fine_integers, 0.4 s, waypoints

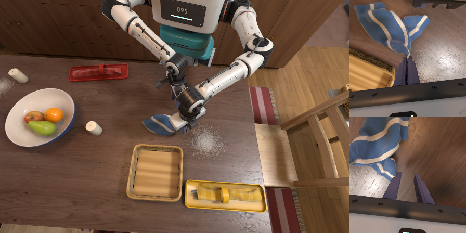R 449 73 52, 0 0 -100, -78 -63 0, 37. L 593 161 81, 0 0 -100, -77 63 0, 3. Base. Camera 849 187 754, -41 -12 -90, -31 95 2
44935,7337,5247,-28305,13546,9,3692,59267,16068,8132,13433,-28392,-32,277,0,0,0

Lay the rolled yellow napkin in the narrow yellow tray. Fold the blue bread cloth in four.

44705,5189,5240,-27976,14203,8,3692,59336,13196,8145,12723,-28714,-35,585,545,7,627
